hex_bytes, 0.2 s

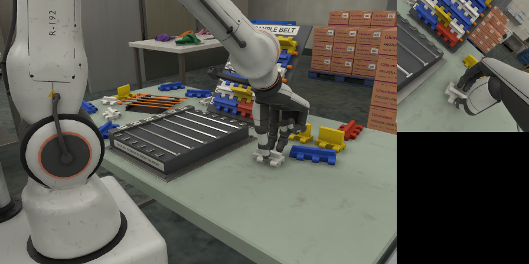R 174 364 788, 0 100 0, 62 0 78, 29, tips 21 42 177, 34 92 178, 9 91 178, -14 57 94, -31 55 85. Base. Camera 402, -1 37 93, 100 3 0

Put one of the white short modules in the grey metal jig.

80780A842800800800C9F800800800800800800800800800800800800800800800800800800
